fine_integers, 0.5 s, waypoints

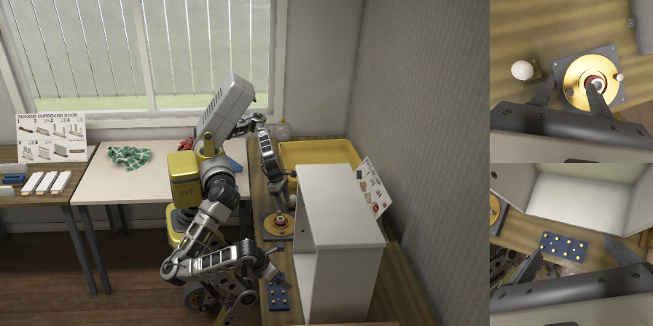R 187 -437 162, 55 15 -82, 26 -97 0, 110. L 362 2 97, 26 -26 -93, -65 -76 3, 57. Base. Camera -136 -1310 1231, 20 81 -55, 97 -24 -1
18737,-43682,16161,-28989,-3809,-9155,11000,36204,171,9660,27626,-10061,5035,5680,0,0,0

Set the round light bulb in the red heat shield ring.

18764,-43660,16157,-28989,-3806,-9150,11000,42970,6863,10781,30498,-7694,-12,5680,6,-7,-1
